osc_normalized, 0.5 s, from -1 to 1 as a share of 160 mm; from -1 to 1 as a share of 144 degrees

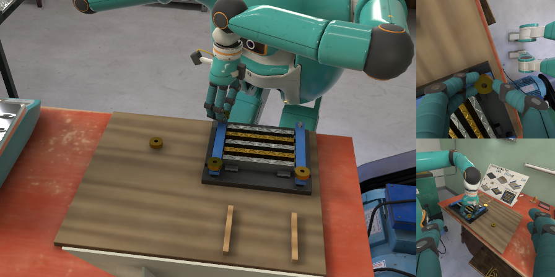R 247 -266 318, 63 71 -32, 78 -58 23, 126, tips 0 -75 146, 12 74 147, -12 74 147. L 373 -18 63, 0 0 -100, -99 16 0, 18, tips 0 18 145, 12 -17 145, -12 -18 146. Base. Camera 1238 272 725, -73 -27 -63, -38 93 3

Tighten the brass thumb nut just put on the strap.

[0.000, 0.000, 0.000, 0.000, 0.000, 0.000, -1.00, 0.000, 0.000, 0.000, 0.000, 0.000, 0.000, 0.000, 0.000, 0.000, 0.003, 0.003, 0.001, -0.001, 0.000, -0.217, 0.95, 0.000, 0.000, 0.000, 0.000, 0.000, 0.000, 0.000, 0.000, 0.000, 0.000, 0.000, 0.000]
